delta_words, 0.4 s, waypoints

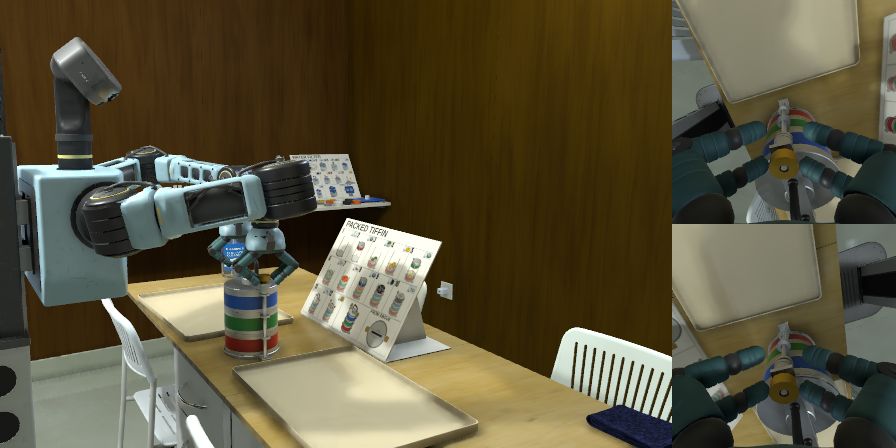R -151 348 1312, 0 100 0, -97 0 -25, 30, tips 19 -23 109, 19 23 109, -19 22 107, -19 -21 106. L -239 348 1480, 0 100 0, 97 0 25, 30, tips 19 23 109, 19 -23 109, -19 -22 107, -19 22 107. Base. Camera 524, 0 16 99, 100 -1 0

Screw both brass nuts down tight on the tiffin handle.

R right 14 away 13 ccw 58 open 1t500500500i500500500m500501502r500499502 L left 13 near 12 ccw 58 open 1t500500500i500500500m500499502r500501502 B500500500
